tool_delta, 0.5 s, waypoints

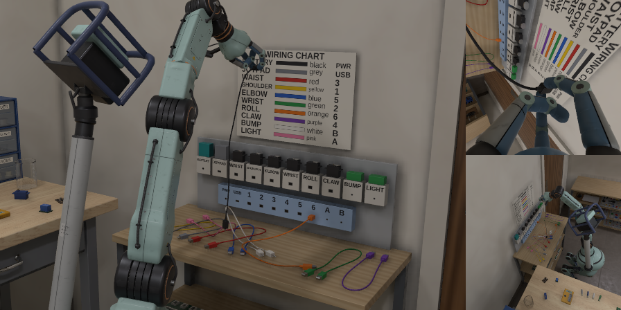R 69 107 1659, 59 63 51, 48 -78 41, 21, tips 0 29 102, 13 2 142, -13 3 142. Base. Camera 652, 0 22 98, 100 -1 0

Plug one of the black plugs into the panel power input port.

R500500500500500500486t500500499i483499491m517497490
